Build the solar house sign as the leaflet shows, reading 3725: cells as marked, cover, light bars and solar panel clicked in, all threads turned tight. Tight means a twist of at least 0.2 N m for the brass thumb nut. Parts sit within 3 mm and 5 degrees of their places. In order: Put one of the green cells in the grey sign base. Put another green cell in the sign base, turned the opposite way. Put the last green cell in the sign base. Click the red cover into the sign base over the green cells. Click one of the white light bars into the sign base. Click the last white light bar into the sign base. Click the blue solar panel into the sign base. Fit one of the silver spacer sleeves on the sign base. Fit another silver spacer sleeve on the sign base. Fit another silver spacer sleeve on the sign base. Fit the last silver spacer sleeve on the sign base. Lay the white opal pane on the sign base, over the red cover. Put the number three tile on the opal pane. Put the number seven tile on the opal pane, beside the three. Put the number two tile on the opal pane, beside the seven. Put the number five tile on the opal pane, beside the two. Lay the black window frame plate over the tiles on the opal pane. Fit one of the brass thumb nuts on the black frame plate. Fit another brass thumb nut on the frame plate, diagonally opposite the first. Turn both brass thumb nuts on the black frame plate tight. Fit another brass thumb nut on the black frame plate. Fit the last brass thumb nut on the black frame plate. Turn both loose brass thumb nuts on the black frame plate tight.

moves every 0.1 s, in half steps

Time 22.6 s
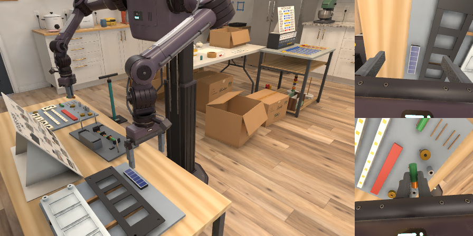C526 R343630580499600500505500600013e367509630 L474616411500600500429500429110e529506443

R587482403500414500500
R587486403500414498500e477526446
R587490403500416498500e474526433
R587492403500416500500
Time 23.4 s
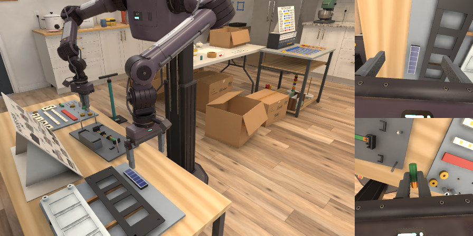C526 R381627537500600500405500530013e360522599 L474616411500600500429500429110e529506443

R589510405500414500500
R585514405498416500500
R584520407498416500500
R580526411500418500500
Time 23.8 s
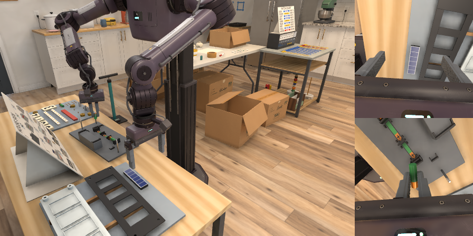C526 R400631515500600500406500466013e364528571 L474616410500600500429500429110e529506443

R569532426500428500500
R555538443498440500500
R533536465498462500500
R515530485498482500500
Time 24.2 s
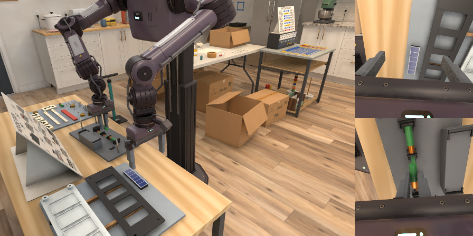C526 R412639501499600501430500428013e374532554 L475616410500600500429500429110e529506443

R506518497498492498500
hold
hold
hold
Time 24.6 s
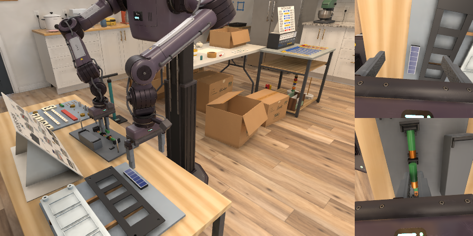C526 R412641501500600500433500426013e375533553 L474616410500600500429500429110e529506443

hold
hold
R498498504
R495498506
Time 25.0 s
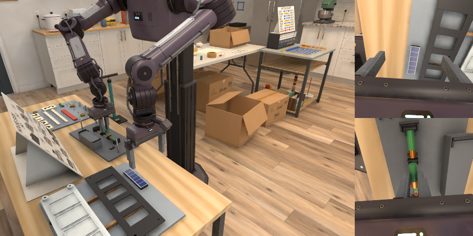C526 R412641501500600500433500426013e375533553 L475616410500600500429500429110e529506443

hold
hold
hold
R500506502509500511500
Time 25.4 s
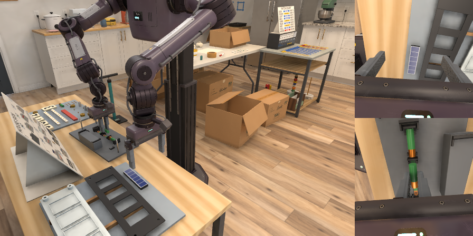C526 R412642501499600501433500426013e375533553 L475616410500600500429500429110e529506443

R500512504516500519500
R502514504515500517500
R502512502507500509500
R502508502
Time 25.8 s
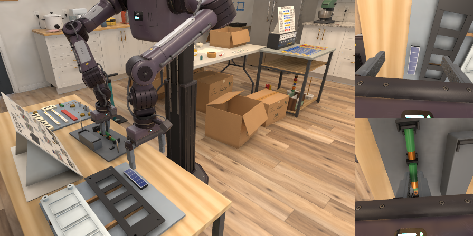C526 R412645501489599510433500426013e383535545 L475616410500600500429500429110e529506443

R502504502498500498500
R502506502489500489500
R500508502482500480500
R500514502485500485500
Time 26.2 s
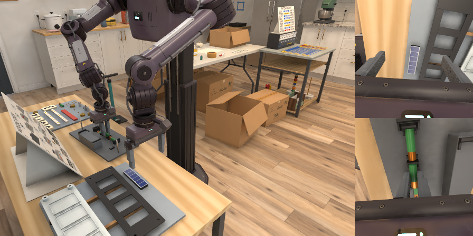C526 R412647501498600501433500426013e378535550 L474616411500600500429500429110e529506443

R500518502
R500512502
R500502502
hold
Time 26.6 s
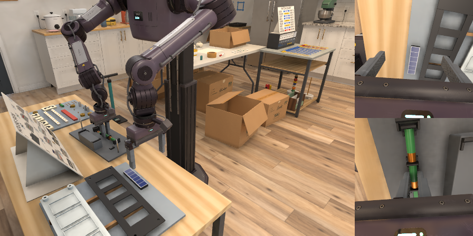C526 R412648501499600500433499426013e378536552 L475616410500600500429500429110e529506443

hold
R500502504500500500510
R500502504500500500509
hold
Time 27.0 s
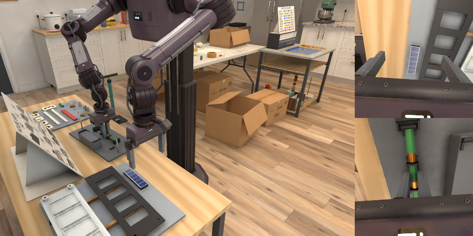C526 R412649501500600500433500426020e378536552 L475616410500600500429500429110e529506443

hold
hold
hold
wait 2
R498478504500502500500
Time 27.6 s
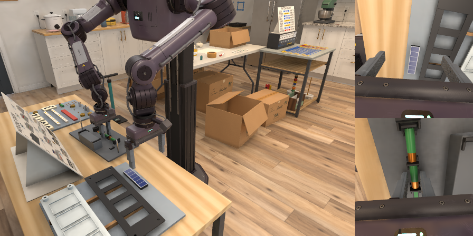C526 R412649501499600500433500426022e378536552 L475616410500600500429500429110e529506443

R493454507500510500500
R474438526500536500500
R453432550500560500500
R432440570500576500500
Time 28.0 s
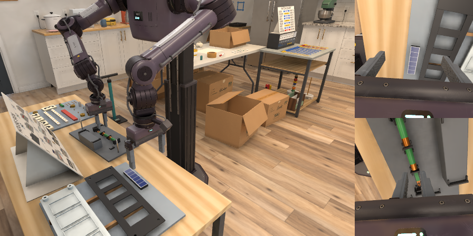C526 R407637506499600500416500445022e370531561 L475616410500600500429500429110e529506443

R416452585500584500500
R410464593500586498500
R408474592500586498500
R408480592500586500500
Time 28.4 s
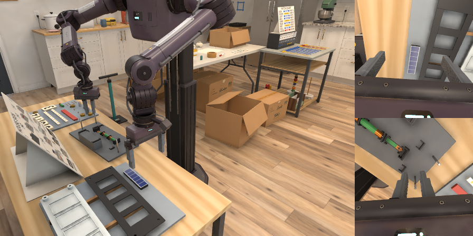C526 R387628525500600500400500507022e361526587 L474616411500600500429500429110e529506443

R410484593500586500500
R407488594500586500500
R407494594500586500500e506464587
R408496592500584500500
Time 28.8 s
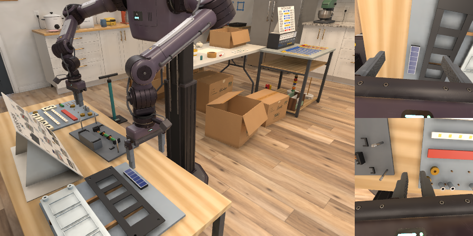C526 R367626546500600500426500567022e361518610 L474616411500600500429500429110e529506443

R408498592500584500500
R408502592500586500500
R410506593500586500500
R410510593502584500500
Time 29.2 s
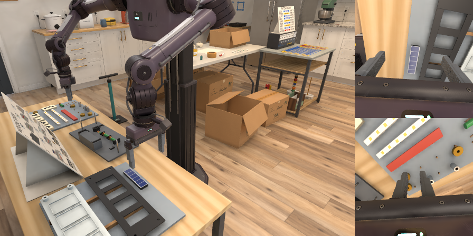C526 R347626566500600500482500598022e365512624 L474616411500600500429500429110e529506443

R408514590500584500500
R410520589500584500500
R416526587500582502500
R429534572500572502500
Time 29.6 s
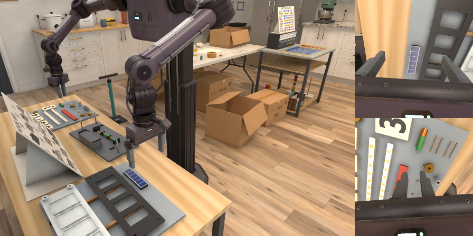C526 R327631586500600500545500589022e366512627 L474616411500600500429500429110e529506443

R445536555500558500500
R467534533500538500500
R484530519502518502500
R495518506502506502500
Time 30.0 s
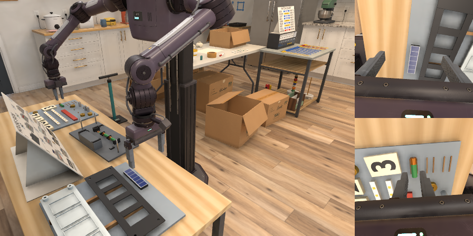C526 R318639594500600500570500571022e365518622 L474616411500600500429500429110e529506443

R502504502
hold
hold
hold
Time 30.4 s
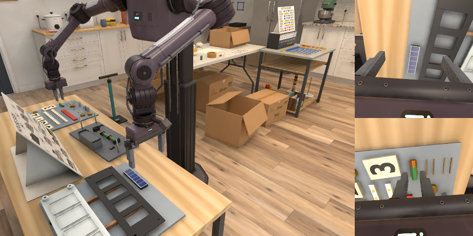C526 R318640595500600500571500571022e365518622 L474616411500600500429500429110e529506443

hold
hold
R504498498
hold
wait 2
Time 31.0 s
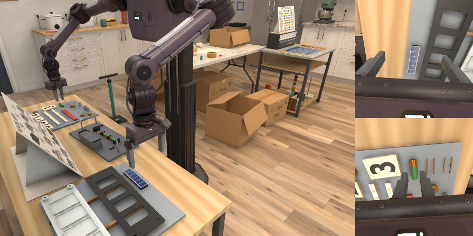C526 R318640594500600500571500571022e365518622 L474616411500600500429500429110e529506443

R504516500e495510484
R504536500e494522471
R500540498
R502536500
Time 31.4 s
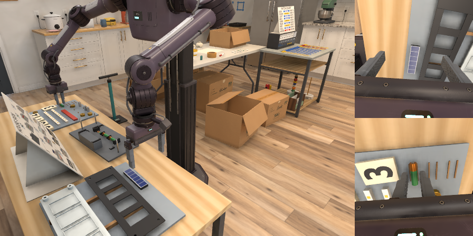C526 R318647594500600500571500571022e365522618 L474616411500600500429500429110e529506443

R502520500
hold
hold
R504498502500500500478
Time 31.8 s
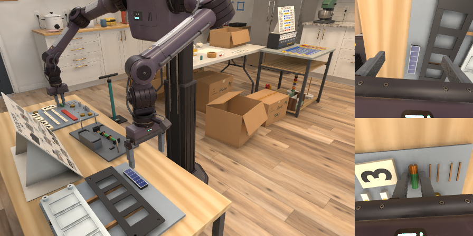C526 R318649594500600500571500571022e365524616 L474616411500600500429500429110e529506443

hold
hold
hold
hold
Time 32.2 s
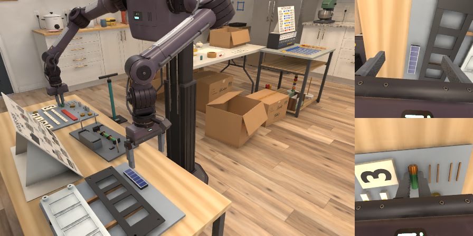C526 R318649594500600500571500571013e365524616 L474616411500600500429500429110e529506443

hold
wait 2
R504476500
R508454495
R526436476
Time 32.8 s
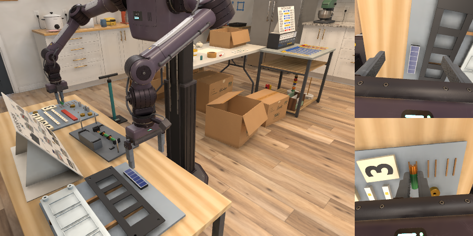C526 R319643593500600500571500571013e365520619 L474616411500600500429500429110e529506443

R550430452500498500500
R572438432
R586452417
R592466412
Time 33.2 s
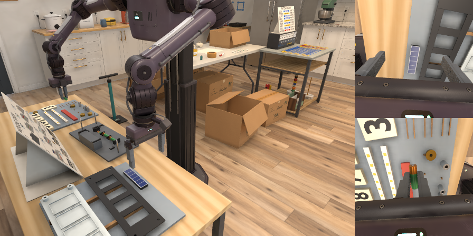C526 R335630577499600500570500571013e366513626 L474616411500600500429500429110e529506443

R592476410500498498500
R592482408
R594488408500498500500e484520456
R596492408
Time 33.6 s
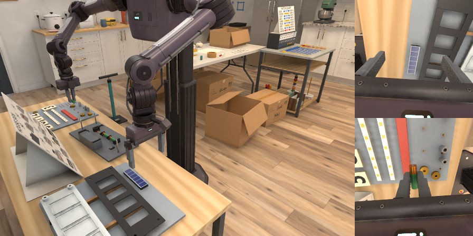C526 R355627557500600500569500572013e364516620 L474616411500600500429500429110e529506443

R594494410500498500500
R596500410
R596506410
R594510410498498500500
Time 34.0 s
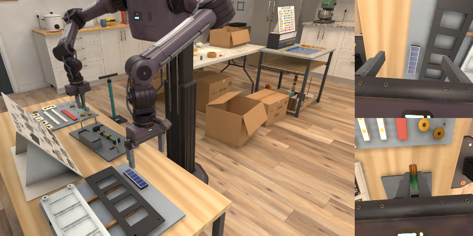C526 R376628536500600500568500573013e362525604 L474616411500600500429500429110e529506443

R592512410
R592520412e518544391
R588528417500498500500
R572534430
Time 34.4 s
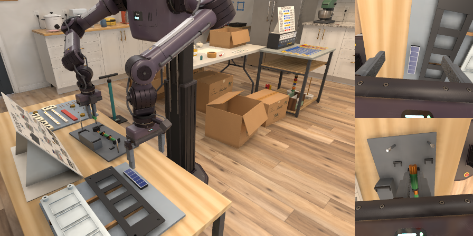C526 R395633517500600500567500574013e365535582 L475616410500600500429500429110e529506443

R557540447
R535538469
R517532487
R506518499
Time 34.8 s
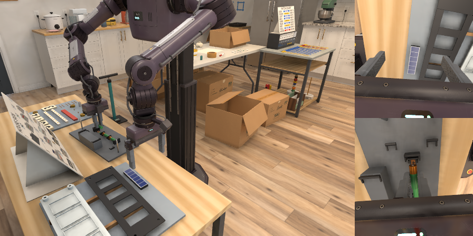C526 R402641510500600500567500574013e371542572 L475616410500600500429500429110e529506443

R500504502
hold
hold
hold
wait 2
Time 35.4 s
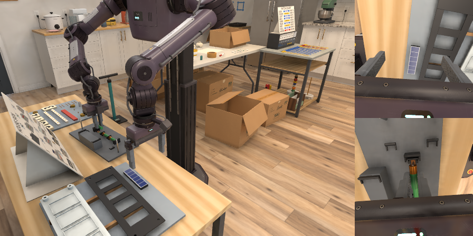C526 R402641510500600500567500574013e372542572 L475616410500600500429500429110e529506443

R498500504
hold
hold
hold
R500504504509500509500
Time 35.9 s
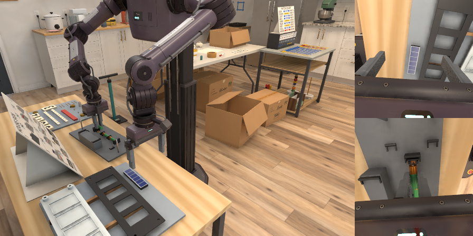C526 R402642510500600500567500574013e372542572 L475616410500600500429500429110e529506443

R498510504517500518500
R500512502513500515500
R500512502507500509500
R502508502
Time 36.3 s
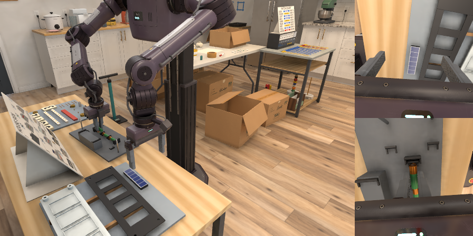C526 R401644510490599509567500574013e376544564 L475616410500600500429500429110e529506443

R502504502498500500500
R502506502489500489500
R500508502482500478500
R500514502485500485500
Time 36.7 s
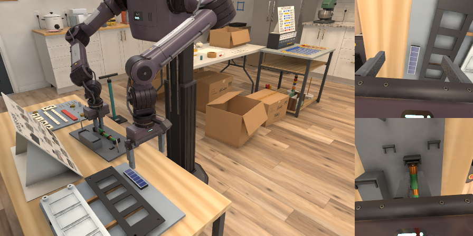C526 R402646510498600503567500574013e374544570 L475616410500600500429500429110e529506443

R500518504
R500514504
hold
hold
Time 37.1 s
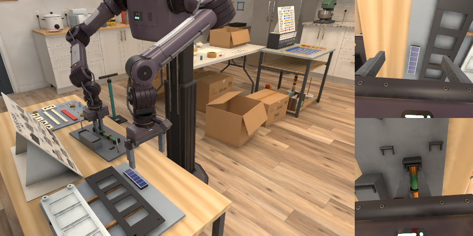C526 R402648510499600500567500574013e374544571 L475616410500600500429500429110e529506443

hold
R500502502500500498510
R500502502500500498509
hold
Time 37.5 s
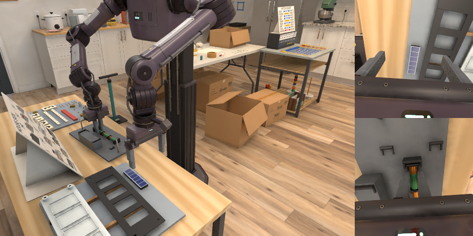C526 R402648510500600500567500574013e374544571 L475616411500600500429500429110e529506443

hold
hold
hold
hold
hold
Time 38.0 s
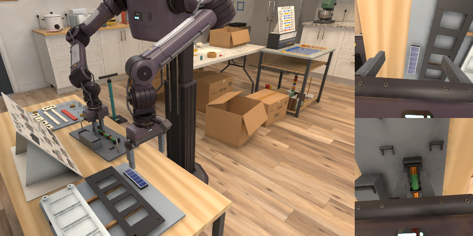C526 R402649510500600500567500574022e374545571 L475616410500600500429500429110e529506443

hold
R500478504
R495456506500500500503
R480436518
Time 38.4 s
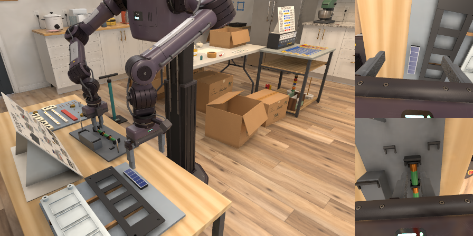C526 R401643511500600500567500574022e372543573 L475616410500600500429500429110e529506443

R461424537500502500505
R437430557e456450562
R420444571500502500508e461448579
R411462583500502500500e470450590
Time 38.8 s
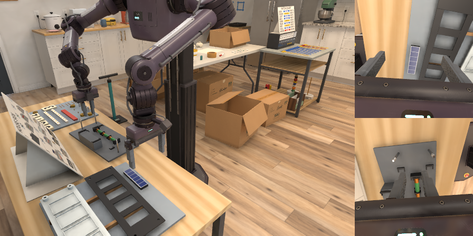C526 R386629524500600500568500573030e364533587 L474616410500600500429500429110e529506443

R406474584500502500500
R404484584
R404492584500502500503
R404502584
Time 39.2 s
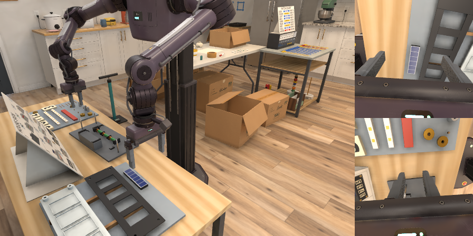C526 R365626542500600500570500572033e361523607 L474616411500600500429500429110e529506443

R407510582500502500500
R409520580
R413530577500502500500
R430540564
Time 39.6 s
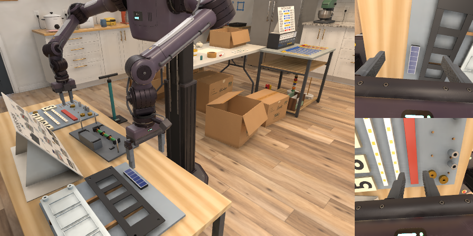C526 R345632560500600500570500571033e363518617 L474616411500600500429500429110e529506443

R450544548500502502500
R471540528e497512484
R487532513
R496516502
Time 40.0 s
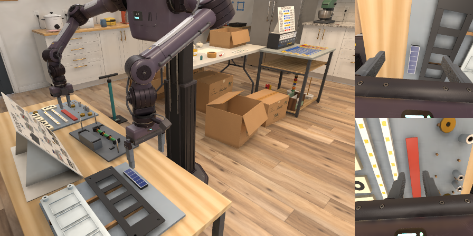C526 R339640565500600500571500571033e363520616 L474616411500600500429500429110e529506443

R504506502
hold
hold
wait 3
R502498500
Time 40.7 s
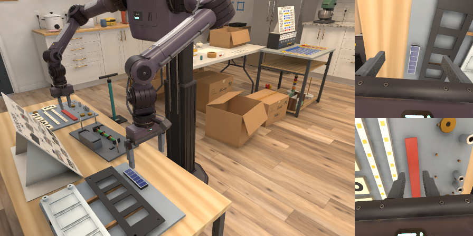C526 R339640565500600500571500571033e363521616 L474616411500600500429500429110e529506443

R504498498
hold
hold
hold
R502518502
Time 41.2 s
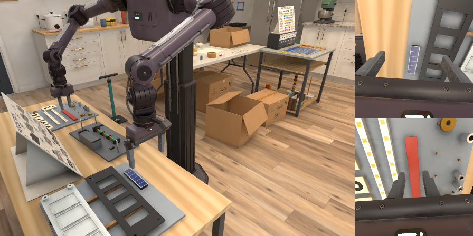C526 R340640565500600500571500571033e363521616 L474616411500600500429500429110e529506443

R502538500
R502542500
R502534500
R502520502
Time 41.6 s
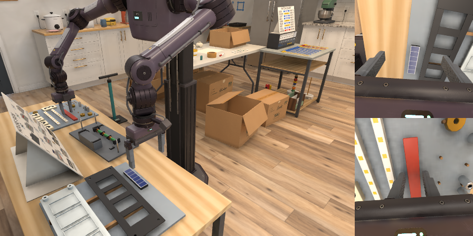C526 R340649564500600500571500571033e364525612 L474616411500600500429500429110e529506443

hold
hold
R502498500500500500467
R502498500
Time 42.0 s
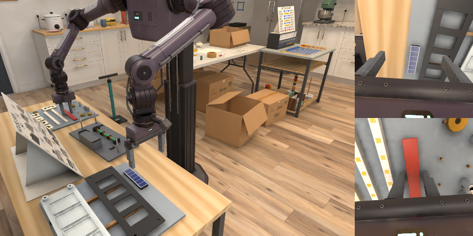C526 R340649565500600500571500571033e364526612 L474616411500600500429500429110e529506443

hold
hold
hold
hold
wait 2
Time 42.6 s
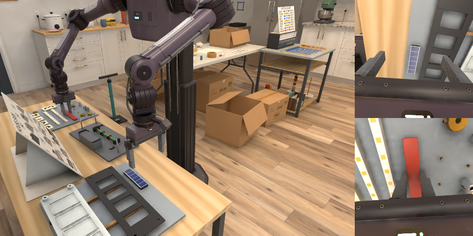C526 R340649564500600500571500571023e364526612 L474616411500600500429500429110e529506443

R502478500
R506456497
R528440476
R556436455
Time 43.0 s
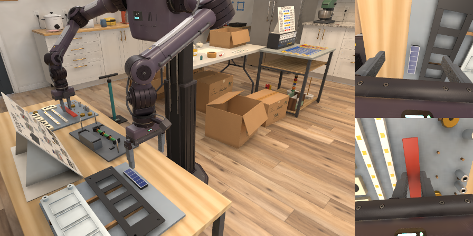C526 R342642562500600499571501571023e363522615 L474616411500600500429500429110e529506443

R578444435502498500500
R591460424
R598472416500498500500e490518449
R600480416
